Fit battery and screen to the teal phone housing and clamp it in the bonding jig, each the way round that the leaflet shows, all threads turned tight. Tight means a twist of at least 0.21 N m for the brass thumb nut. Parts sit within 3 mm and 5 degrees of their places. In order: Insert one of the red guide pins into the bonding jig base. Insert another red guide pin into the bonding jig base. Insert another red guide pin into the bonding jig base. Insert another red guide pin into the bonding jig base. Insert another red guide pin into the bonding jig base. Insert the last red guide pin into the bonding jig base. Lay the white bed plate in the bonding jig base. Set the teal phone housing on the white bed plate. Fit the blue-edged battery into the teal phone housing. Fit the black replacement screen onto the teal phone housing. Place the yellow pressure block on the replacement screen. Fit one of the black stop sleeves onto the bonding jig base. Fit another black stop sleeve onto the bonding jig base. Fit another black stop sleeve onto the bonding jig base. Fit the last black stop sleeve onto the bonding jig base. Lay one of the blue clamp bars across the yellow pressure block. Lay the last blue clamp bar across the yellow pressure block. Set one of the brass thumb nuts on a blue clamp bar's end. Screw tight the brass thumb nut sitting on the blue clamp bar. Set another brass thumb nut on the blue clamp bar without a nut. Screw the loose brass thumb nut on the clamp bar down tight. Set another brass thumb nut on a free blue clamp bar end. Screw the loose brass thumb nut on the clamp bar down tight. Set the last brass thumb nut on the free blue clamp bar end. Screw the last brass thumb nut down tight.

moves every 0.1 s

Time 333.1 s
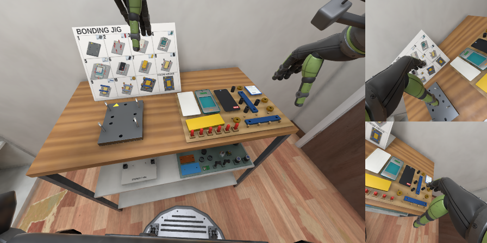C549 R570553325500600499504501600096t515488623i521606624m504606625r487607622l472604602e625540264 L473529347499600500496500400096t515512623i521394624m504394625r487393622l472396602e408514295 E502548

R499499499 L499499499
hold
Ri501500500r500489501l500498501
Ri502500500m501500500r500458494l502476507
Rm502500500r502436467l506446496
Rm502500500r503448447l507438468
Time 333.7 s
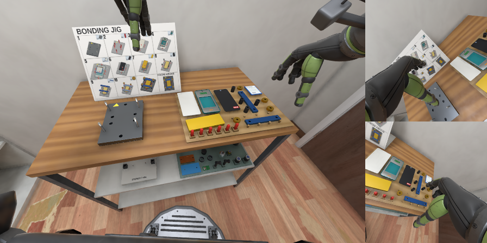C549 R570553325500600499504501600096t515488623i523605624m505606625r488565615l474579609e625540264 L473529347499600500496500400096t515512623i521394624m504394625r487393622l472396602e408514295 E502548

Ri501500500r502476454l504461454
Rr501496475l502487462
Rl500501484
Rr500500498l501500495
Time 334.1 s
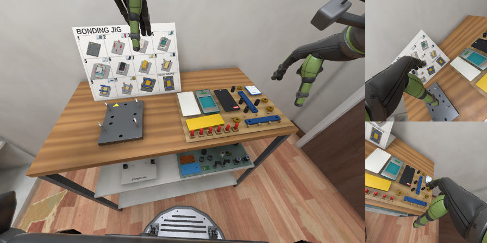C549 R570553325500600499504501600096t515488623i524605624m506606625r490540568l478539562e625540264 L473529347499600500496500400096t515512623i521394624m504394625r487393622l472396602e408514295 E502548

R499497499r500500498 L499497499
R499493499l500500498e500494500 L499493499e500494500
R499487499e500487499 L499487498e499488500
R499481499l500500499e500482499 L499482498e499482500
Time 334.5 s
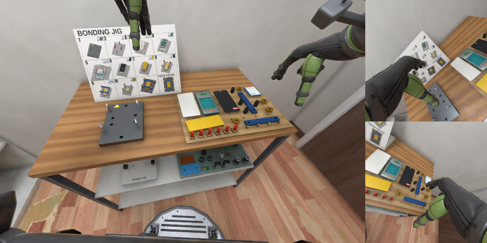C549 R570553325500600499504501600096t515488623i524605624m506606625r490540566l478539560e625540264 L473529347499600500496500400096t515512623i521394624m504394625r487393622l472396602e408513295 E502548

R500476498e500479500 L499477499e500479500
R499472499e499477502 L499472499e502476500
R499473499e499477502 L499473499e502477500
R499477499e500479500 L499477499e500479500
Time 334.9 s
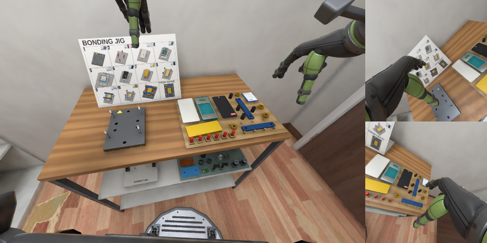C549 R570551325500600499504501600096t515488623i524605624m506606625r490540566l478539560e625540265 L473527347499600500496500400096t515512623i521394624m504394625r487393622l472396602e409513295 E502548

R499479499e500479500 L499479499e499479500
R499477499e500478500 L499477498e500478500
R499476499e500478500 L499477499e500478500
R499477498e500478500 L499477499e500478500
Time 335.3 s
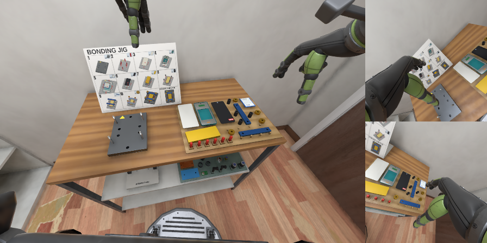C549 R570551325500600499504501600096t515488623i524605624m506606625r490540566l478539560e625540265 L473527347499600500496500400096t515512623i521394624m504394625r487393622l472396602e409513295 E502548

R499478498e500478500 L499478499e500479500
R499478499e500479500 L499479498e500480500
R499479499e500480500 L499479498e500480500
R499479499e500480501 L499478499e500480500
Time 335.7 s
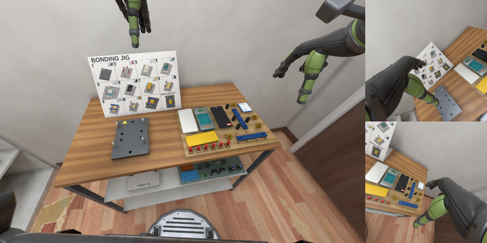C549 R570551325500600499504501600096t515488623i524605624m506606625r490540566l478539560e625538265 L473527347499600500496500400096t515512623i521394624m504394625r487393622l472396602e409512295 E502548

R499479499e500480500 L499479499e500480500
R499480499e500480500 L499481499e499481500
R499479499e500480500 L499480499e499480500
R499480499e500480500 L499481499e499480501
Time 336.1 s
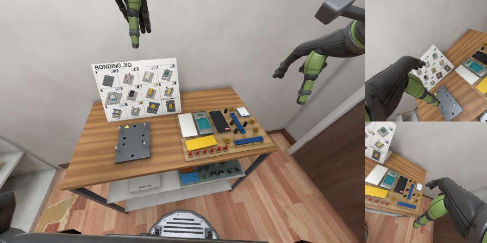C549 R570551325500600499504501600096t515488623i524605624m506606625r490540566l478539560e625538264 L473527347499600500496500400096t515512623i521394624m504394625r487393622l472396602e409512295 E502548

R499485498e501482498 L499485498e498483501
R499491498e501490498 L499491499e498490501
hold
hold
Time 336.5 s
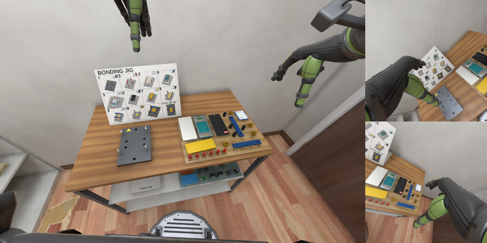C549 R570553325500600499504501600096t515488623i524605624m506606625r490540566l478539560e625541264 L473529347499600500496500400096t515512623i521394624m504394625r487393622l472396602e408514295 E502548

hold
R499498499 L499498498
hold
B500500502
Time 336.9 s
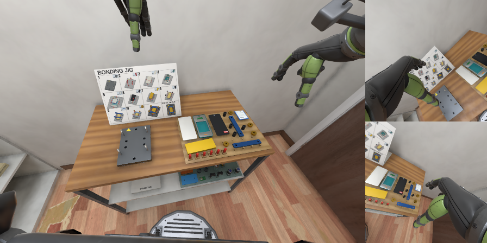C549 R570553325500600499504501600096t515488623i524605624m506606625r490540566l478539560e625541264 L473529347499600500496500400096t515512623i521394624m504394625r487393622l472396602e408514295 E502548

B501500510
B501499521
B502498533
B503498543
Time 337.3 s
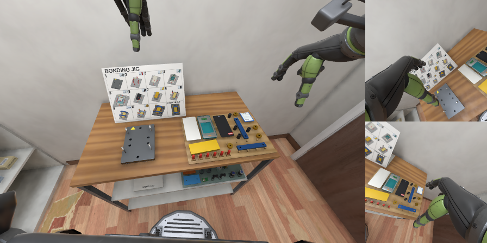C549 R570553325500600499504501600096t515488623i524605624m506606625r490540566l478539560e625541264 L473529347499600500496500400096t515512623i521394624m504394625r487393622l472396602e408514295 E502548

B504498553
B504498562
B505498568
B505498573
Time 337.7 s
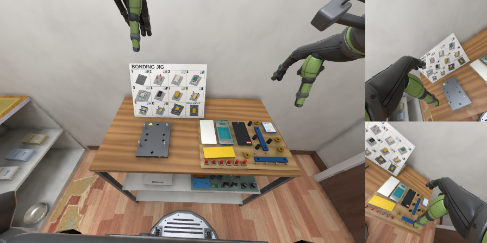C549 R570553325500600499504501600096t515488623i524605624m506606625r490540566l478539560e624541268 L473529347499600500496500400096t515512623i521394624m504394625r487393622l472396602e406514293 E502548

B505497576
B505497579
B505497578
B505497576
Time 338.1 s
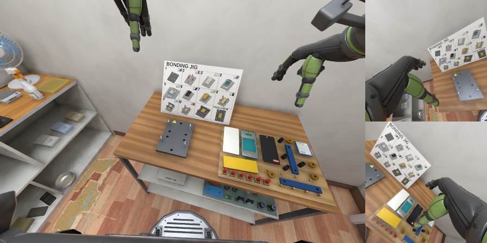C549 R570553325500600499504501600096t515488623i524605624m506606625r490540566l478539560e624541268 L473529347499600500496500400096t515512623i521394624m504394625r487393622l472396602e406514292 E502548

B505498572
B505498566
B504498559
B503498550
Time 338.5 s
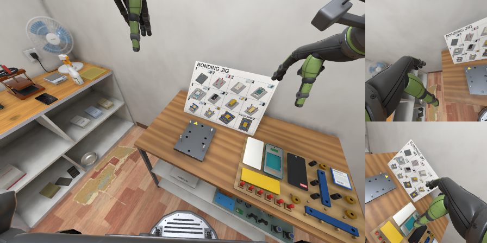C549 R570553325500600499504501600096t515488623i524605624m506606625r490540566l478539560e625541264 L473529347499600500496500400096t515512623i521394624m504394625r487393622l472396602e408514294 E502548

B503498540
B502499529
B501499518
hold
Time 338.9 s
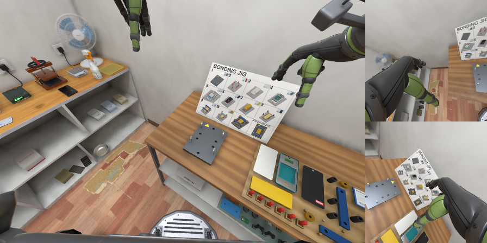C549 R570553324500600499504501600096t515488623i524605624m506606625r490540566l478539560e625541264 L473529347499600500496500400096t515512623i521394624m504394625r487393622l472396602e408514294 E502548

hold
B500500500
E490502
E465507
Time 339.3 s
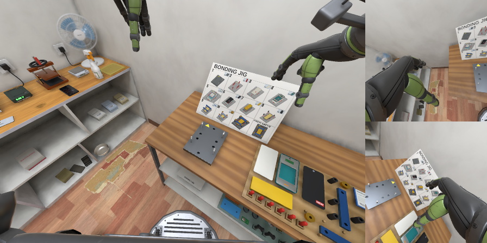C549 R570553325500600499504501600096t515488623i524605624m506606625r490540566l478539560e625541264 L473529347499600500496500400096t515512623i521394624m504394625r487393622l472396602e408514295 E502548

E431514
E402520
E386523
E389523
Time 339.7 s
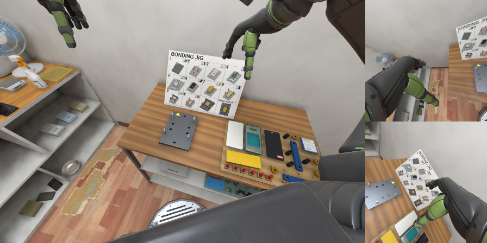C552 R540552342500600499474501597096t515488623i524605624m506606625r490540566l478539560e610539300 L440528335499600500525500403096t515512623i521394624m504394625r487393622l472396602e393513266 E485552

E411518
E446511
hold
hold
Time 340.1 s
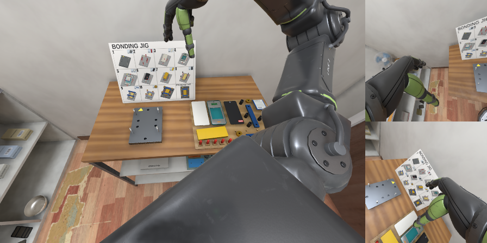C556 R496551350501600500441501581096t515488623i524605624m506606625r490540566l478539560e577538336 L406527308499600499558500419096t515512623i521394624m504394625r487393622l472396602e387511226 E464556

hold
hold
hold
hold
R503508494500498500500t500506501i500491501m500493500 L494499490
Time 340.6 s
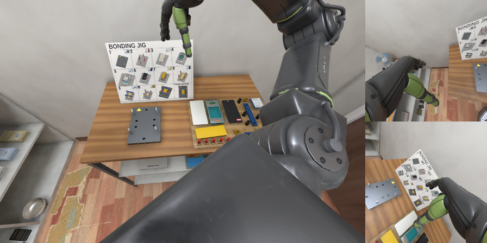C557 R495551350501600500440501580096t515488623i524605624m506606625r490540566l478539560e576538337 L406526307499600499559500419096t515512623i521394624m504394625r487393622l472396602e387511225 E463556

R506519489500494500500t500512501i500485501m500488500 L488499480
R510530483500486500500t500512501i500486501m500488500 L481499470
R512536479500478500500t500513500i500489500m500488500 L477499464
R514540478500473500500t500512500i500489500m500488500 L475499460
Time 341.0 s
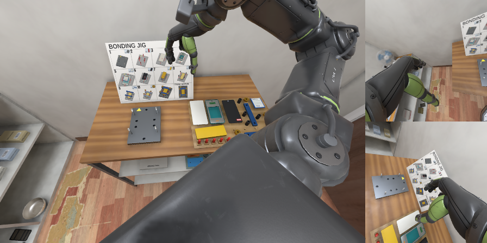C557 R500565343501600500422501563072t515503624i524588626m506591625r490540566l478539560e587544332 L397526294499600500559500419096t515512623i521394624m504394625r487393622l472396602e383515215 E463556

R514543478500472500500t500513500i500489500m500488500 L473499458
R514544478500472500500t500513500i500489500m500488500 L472500458e492513461
R514544477500471500500t500511500i500488500m500488500 L472500458e495512461
R514544477499471500500t500510500i500488500m500488500 L472499458
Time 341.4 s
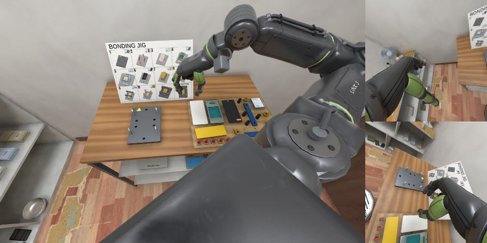C556 R506585333501600500403501525042t515518624i524573626m506576625r490540566l478539560e601549319 L385527276499600500559500419096t515512623i521394624m504394625r487393622l472396602e379521198 E463556

R514544478499472501500t500509500i500488500m500488500 L472499459
R514544479500472501500t500509500i500494500m500493500 L474500461
R515544479500471500500t500508500i500496500m500495500 L477500464
R514544479500471500500t500503500m500496500 L481499470
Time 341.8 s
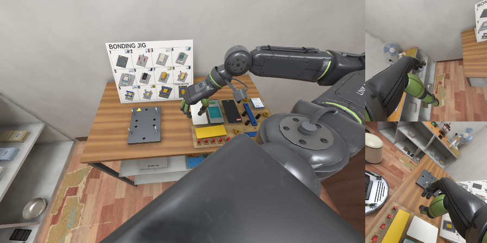C556 R512604324501600499401501483023t515528624i524565626m506566625r490540566l478539560e606549312 L374527261500600500559500419096t515512623i521394624m504394625r487393622l472396602e378528185 E463556

R514544480501471500500t500499500m500499500 L484499476
R513542481501472500500t500505499i500496499m500496499r500501499l500500499 L488499482
R512540483500475500500t500501500i500500499m500499500r500501500l501500500 L492499487
R509534486500480500500t500506499i500498499m500497499r500500499l501500499 L496499493
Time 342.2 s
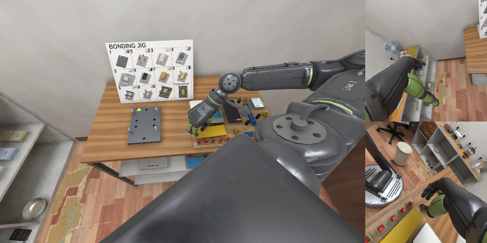C556 R517620317501600500413501450018t515530624i524562625m506563625r490540566l478539559e604550315 L369527254500600500559500419096t515512623i521394624m504394625r487393622l472396602e379531180 E463556

R507528489500486500500t500500501i500502500m500501500r500500501l501500500
R505521493500493500500
R502515497l500500501
R501508499t500499500
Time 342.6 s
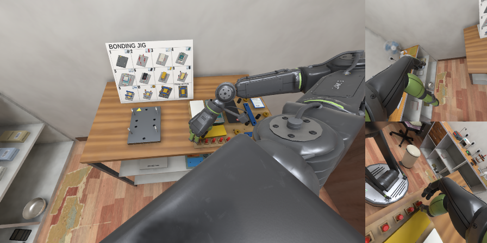C556 R519631314501600500421501439019t515530625i524564625m506564625r490540566l479539560e602552318 L369527253499600500559500419096t515512623i521394624m504394625r487393622l472396602e379531179 E463556

hold
hold
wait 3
R500498500
hold
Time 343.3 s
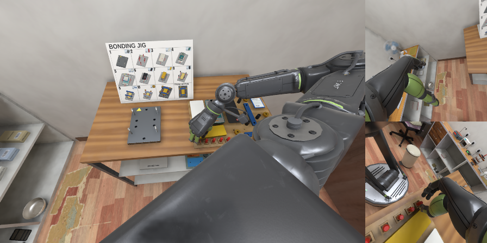C556 R519631314501600500420501439019t515530625i524564625m506564625r490540567l479539560e602553318 L369527253499600499559500419096t515512623i521394624m504394625r487393622l472396602e379531179 E463556

L501498499
R500499500
hold
hold
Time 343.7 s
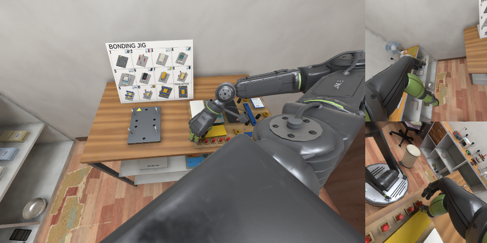C556 R519631314501600500420501439019t515530625i524564625m506564625r490540567l479539560e602553318 L369526253499600500559500419096t515512623i521394624m504394625r487393622l472396602e379531179 E463556

R501506500
R501511501
R501512501
R500510500
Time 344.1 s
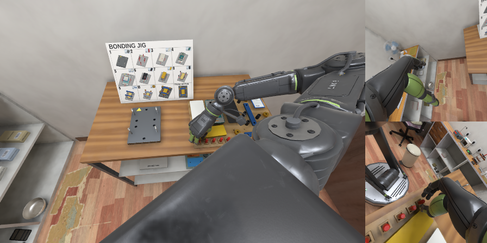C556 R519635314501600500420501439019t515530625i524564625m506564625r490540567l479539560e601554319 L369526253499600499559500419096t515512623i521394624m504394625r487393622l472396602e379531179 E463556

R500506499
hold
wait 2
Rt500506499i500496500m500496500
hold
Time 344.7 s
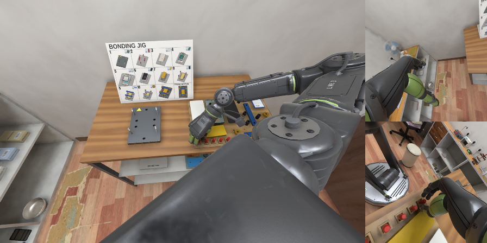C556 R519636314501600500420501439018t515530625i524563625m506563625r490540567l479539560e601554320 L369526253499600499559500419096t515512623i521394624m504394625r487393622l472396602e379531179 E463556

Rt500506500m500496500
Ri500496500m500496500
Rt500503500i500496500m500496500
Rt500504500i500496500m500496500
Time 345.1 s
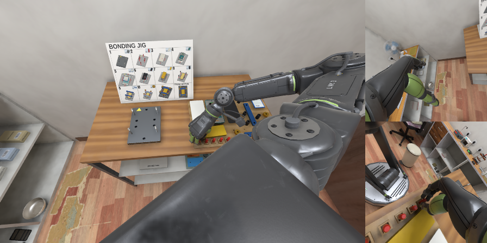C556 R519636314501600500420501439008t515536625i524559625m506559625r490540567l479539560e601554320 L369526253499600499559500419096t515512623i521394624m504394625r487393622l472396602e379531179 E463556

Rt500503500i500495500m500495500
Rt500501500i499500500m501500500
Rt501505498i499498499m500499499r500500499l500500499
Rt501510496i499497498m500497498r500500497l500500497
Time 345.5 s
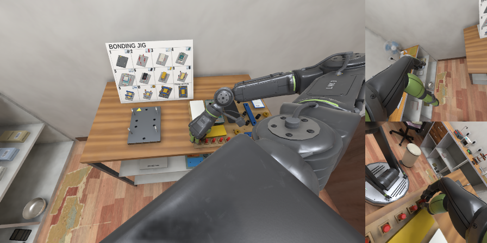C556 R519636314501600500420501439006t515536625i523557626m506557625r490540566l479539560e601554320 L369526253499600499559500419096t515512623i521394624m504394625r487393622l472396602e379531179 E463556

R500494500l501500497
R500484500m500496498r500500497
R492479503i499495499r500500497l501501497
R475480507
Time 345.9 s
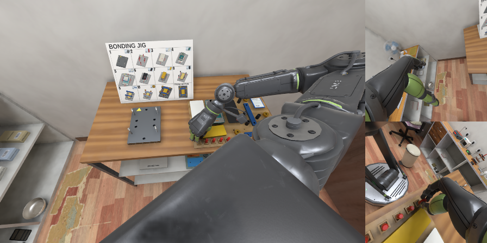C556 R518631315501600500420501439004t515538624i524557625m506556625r490540563l479539556e601553319 L369526253499600499559500419096t515512623i521394624m504394625r487393622l472396602e379531179 E463556

R461484512t500508498r500500497e473511528 L500500500
R453490517500501500500r500500497l500500498e465510533
R451494522e459510533
R452497523501501500500r500501497l500500498e458510529
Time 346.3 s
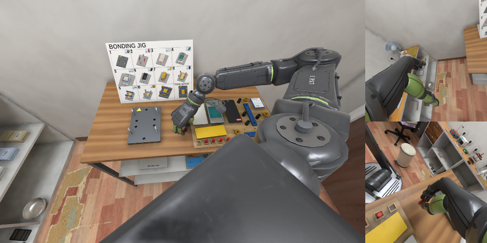C556 R499626322501600500420501440004t515538624i524556626m506556625r490540559l479540554e587558332 L369527253499600499559500419096t515512623i521394624m504394625r487393622l472396602e379531179 E463556

R453497525e457509525
R455497526e455506522
R456497529500501501500t501508497r499501498l500501499
R458497531
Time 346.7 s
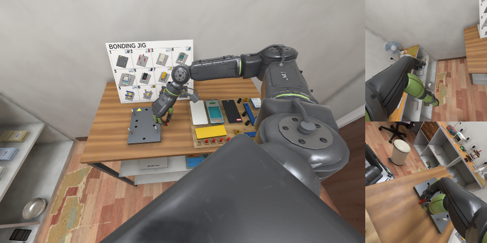C556 R479626334501600500419501441004t515538624i524556626m506556625r490541557l479540552e568561342 L369527253499600499559500419096t515512623i521394624m504394625r487393622l472396602e379531179 E463556

R460498533500501500500
R461498536501501500500
R464499537t501508498r500502499l500501499e457503506
R467500537501501501500e456502504
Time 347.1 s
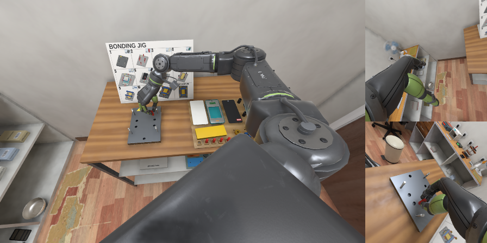C557 R462626350502600500419501442004t515538624i524556626m506556625r490542556l478541551e549564345 L369527253499600499559500419096t515512623i521394624m504394625r487393622l472396602e379531179 E463556

R473503534e460504501
R479506528e466507498
R487509519e475507497
R494512510e485506497
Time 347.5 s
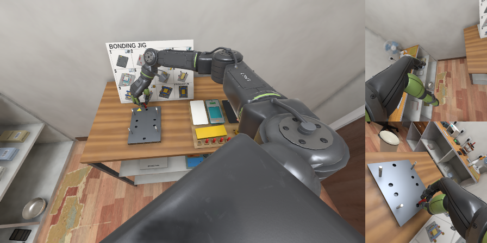C557 R453628361501600500418501442004t515538624i524556626m506556625r490543556l478542551e534566345 L369527253500600499559500419096t515512623i521394624m504394625r487393622l472396602e380531179 E463556

R499510504
hold
R502500500
R502499499500501500500
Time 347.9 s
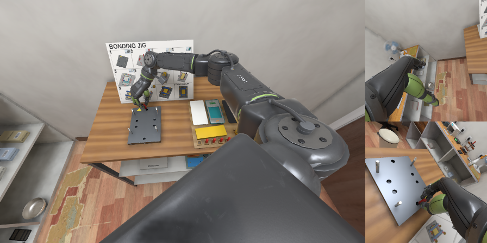C557 R451631363501600501418501442004t515538624i524556626m506556625r490543556l478542551e532567345 L369527253500600500559500419096t515512623i521394624m504394625r487393622l472396602e380531179 E463556

hold
hold
R502500500
R502502499
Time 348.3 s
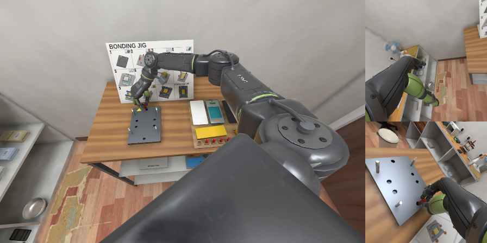C557 R452632363501600501418502443004t515538624i524556626m506556625r490543556l478542551e533567345 L369527253500600500559500419096t515512623i521394624m504394625r487393622l472396602e380531179 E463556

R502504499
R502504499
R501504500
R501504500
